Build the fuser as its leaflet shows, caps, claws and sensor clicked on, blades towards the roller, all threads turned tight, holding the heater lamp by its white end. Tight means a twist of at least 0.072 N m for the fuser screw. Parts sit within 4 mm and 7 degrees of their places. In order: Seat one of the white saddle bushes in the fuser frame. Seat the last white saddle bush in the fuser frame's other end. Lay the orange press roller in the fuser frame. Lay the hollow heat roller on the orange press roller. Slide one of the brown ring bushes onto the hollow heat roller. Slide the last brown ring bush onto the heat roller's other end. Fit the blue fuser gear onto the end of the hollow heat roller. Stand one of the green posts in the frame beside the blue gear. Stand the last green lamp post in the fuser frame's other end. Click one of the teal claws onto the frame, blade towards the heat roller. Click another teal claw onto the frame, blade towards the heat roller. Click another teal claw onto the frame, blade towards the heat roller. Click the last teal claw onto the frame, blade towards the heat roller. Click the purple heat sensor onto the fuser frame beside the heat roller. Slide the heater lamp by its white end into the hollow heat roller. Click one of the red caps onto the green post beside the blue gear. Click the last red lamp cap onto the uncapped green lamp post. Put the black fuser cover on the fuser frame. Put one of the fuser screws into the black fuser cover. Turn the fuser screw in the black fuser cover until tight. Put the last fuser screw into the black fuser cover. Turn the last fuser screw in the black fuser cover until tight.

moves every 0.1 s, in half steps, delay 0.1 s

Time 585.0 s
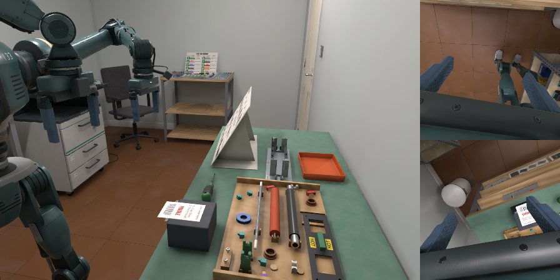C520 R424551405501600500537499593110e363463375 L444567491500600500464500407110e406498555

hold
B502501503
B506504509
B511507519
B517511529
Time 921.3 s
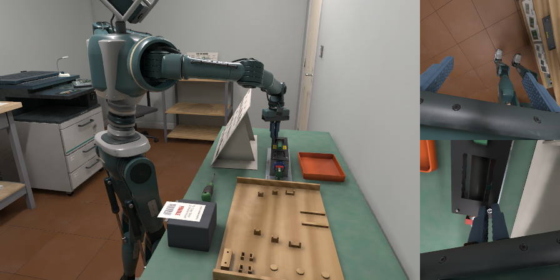C520 R571611558500600500400500493008e533532499 L430567657500600500563500422110e357498655

R500504500500530500500
hold
hold
R500502500500498500510
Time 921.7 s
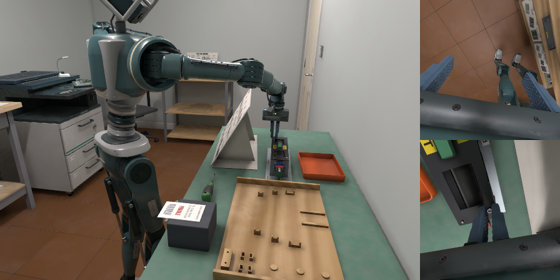C520 R571611558500600500404500527008e533532499 L430567656500600500563500422110e357498655

R500502500500498500507
hold
hold
R500502500500492500500
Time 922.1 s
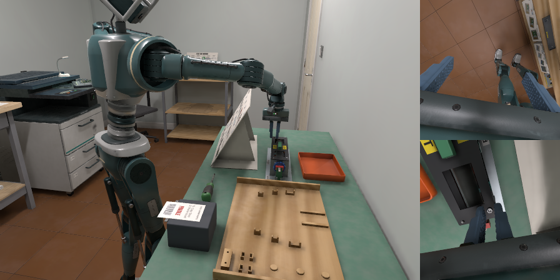C520 R571611558500600500404500526015e533532499 L430567656500600500563500422110e357498655

R500502500500450500500
R500502500500404500500
R502502498500382500500
R502502498500378498500e500496500
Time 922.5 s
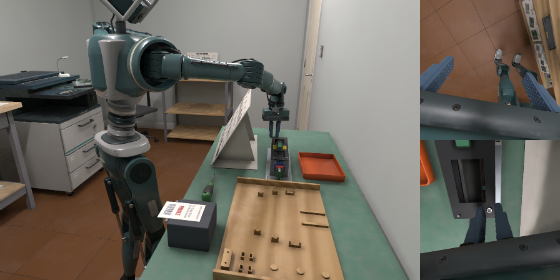C520 R571611559500600500400500492015e533532499 L430567657500600500563500422110e357498655

R500502500500376498500
R500502500500376500500
R502504498498376500500
R502502498500376500500
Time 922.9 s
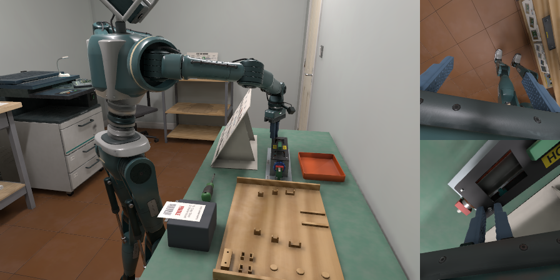C520 R571611558500600500443500418015e533532498 L430567657500600500563500422110e357498655

R502502498500376500500
R500502500500376500500
R502504500500376498500
R500502500500376500500
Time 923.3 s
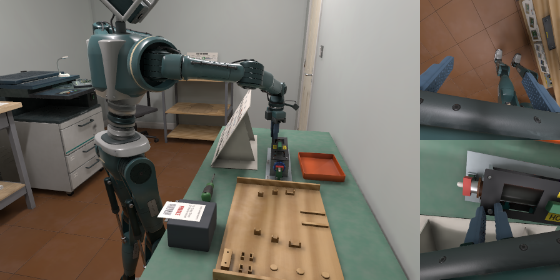C520 R571611558500600500528500404015e533533498 L430567656500600500563500422110e357498655

R500502500500376500500
R500502500500376500500e500496502
R500502498500376500500
R500502498500376500500
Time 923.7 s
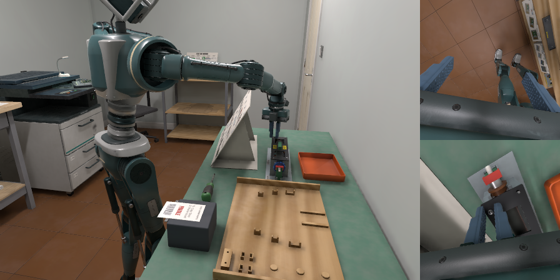C520 R571611559500600500592500462015e533533498 L430567656500600500563500422110e357498655

R500502498500376500500
R502502498500378500500
R502502500500378500500
R502502500500376500500
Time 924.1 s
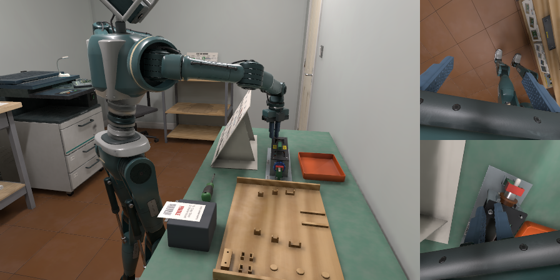C520 R571611558500600500588500548015e533533498 L430567656500600500563500422110e357498655

R500502502500376500500
R500502502500376500500
R500502502500376500500e500496502
R500502500500376500500
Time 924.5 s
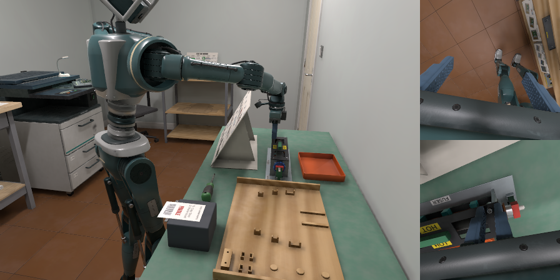C520 R571611558500600500518500598015e532534498 L431567656500600500563500422110e357498655

R500502500500376500500
R500502500500384500485
R500502500500426500500
R502502500500470500500
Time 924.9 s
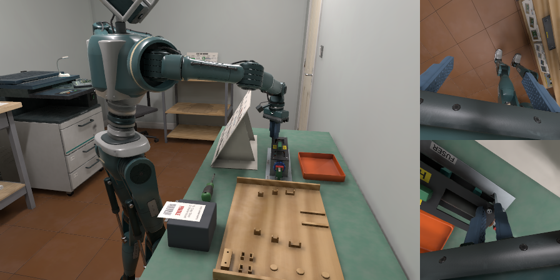C520 R571611558500600500436500577015e533534498 L430567656500600500563500422110e357498655

hold
R500502502500510500500
R500502502500552500500
R500502502500596500500
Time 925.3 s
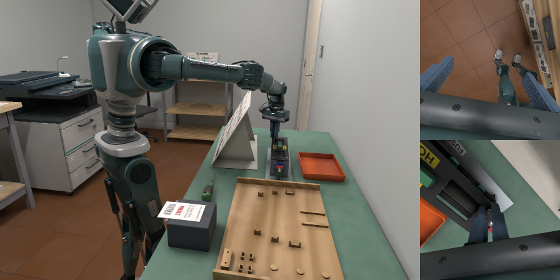C520 R571611558500600500428500569008e533534498 L430567656500600500563500422110e357498655

R500502502500620500500
R500502502500624500500e500494504
R500502502500626500500
R500502502500626500500
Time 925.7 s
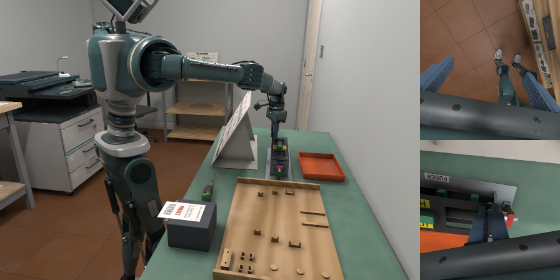C520 R571611558500600499495501600008e533534498 L430566656500600500563500422110e357498655

R500502502500626500500
R500502502500626500500
R500502502500626500500
R500502502500626500500
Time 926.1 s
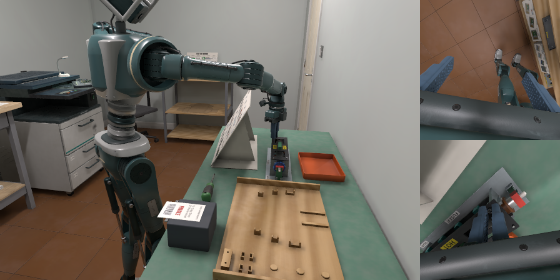C520 R571611558500600500575500566008e533533498 L430567656500600500563500422110e357498655

R500502502502626500500
R500502502502626500500e500494502
R500502502500626500500
R500502502500626500500
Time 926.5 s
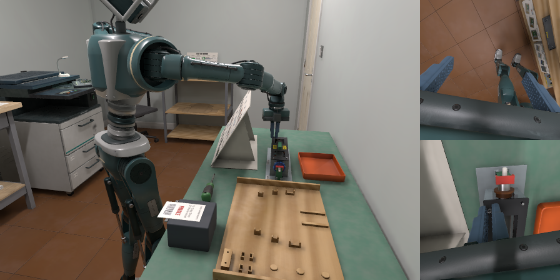C520 R571611558500600500599500483008e533533498 L430567656500600500563500422110e357498655

R500502500500624500500
R500502500500624500500
R500502500500624500500
R500502500500624500500
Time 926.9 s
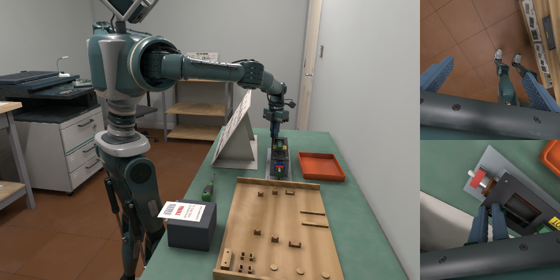C520 R571611558500600500548500412008e533533498 L431567656500600500563500422110e357498655

R500502502500624500500
R500502502500624500500e500494504
R500502502502624500500
R500502502502624500500
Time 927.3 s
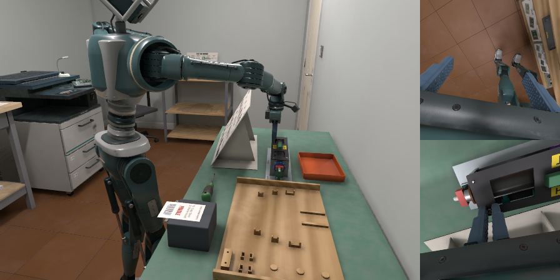C520 R571611558500600499462500407008e533533498 L430567656500600500563500422110e357498655

R500502502500624500500
R500504502500624500500
R500502502500624500500
R502504500500616500500
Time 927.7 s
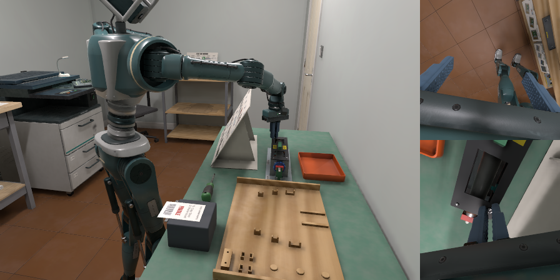C520 R571611558501600499404500471008e533532499 L430566656500600500563500422110e357498655

R500504500500576500500
hold
R500504500500506500500
hold
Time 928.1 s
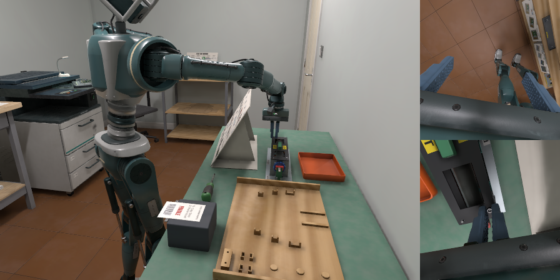C520 R571611558501600500403501526008e533532499 L430567656500600500563500422110e357498655

hold
R500504498500498500510
R500504498500498500508
hold
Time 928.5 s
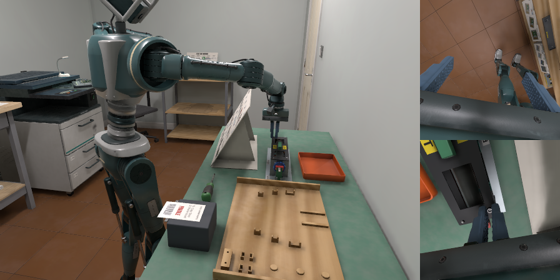C520 R571611558501600500404501527009e533532499 L430567656500600500563500422110e357498655

hold
hold
hold
R498504500500452502500e500496504
R498504500500402502500
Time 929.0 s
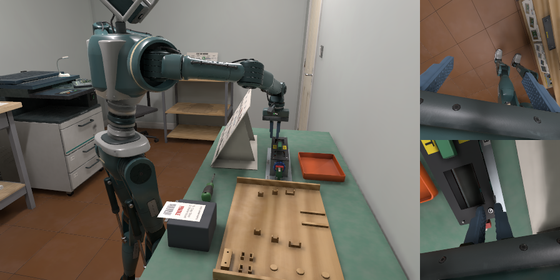C520 R571611558501600500403501524016e533532498 L430567656500600500563500422110e357498655

R500502498498380500500
R502502500500378498500
R500504502500378500500
R500502500500378500500
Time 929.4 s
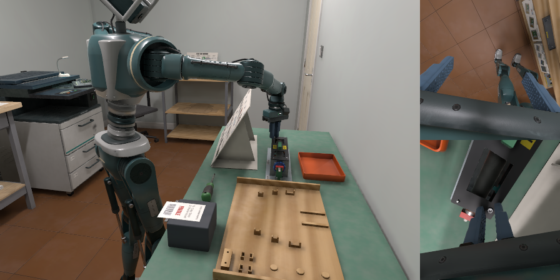C520 R571611559500600500418500443016e533532499 L430567656500600500563500422110e357498655

R502502498500378500500
R502502498500378500500
R502502498500380498500
R502502500500380498500e500496502
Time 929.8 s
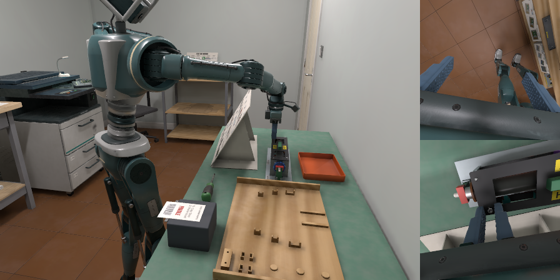C520 R571611558500600500491500400016e533533498 L430567656500600500563500422110e357498655

R502502500500378500500
R504502500500378500500
R500502500500380500500
R500502502500380500500
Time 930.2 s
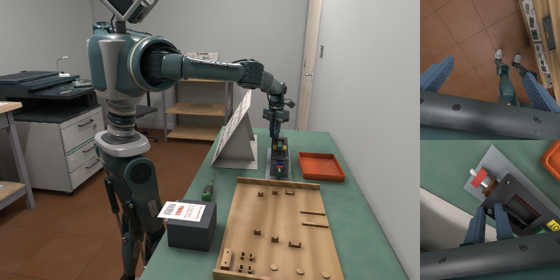C520 R571611558500600500571500429016e533533498 L431567656500600500563500422110e357498655

R500502500500378500500
R500502500500378500500
R500504500500378500500
R500502500500388500484
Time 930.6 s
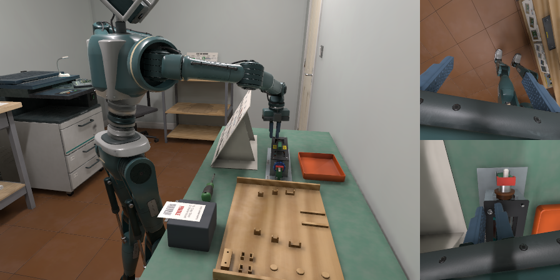C520 R571611558500600500600500509016e533533498 L430567656500600500563500422110e357498655

R502502500500428500500
hold
R502502500500494500500
R502502500500508500500
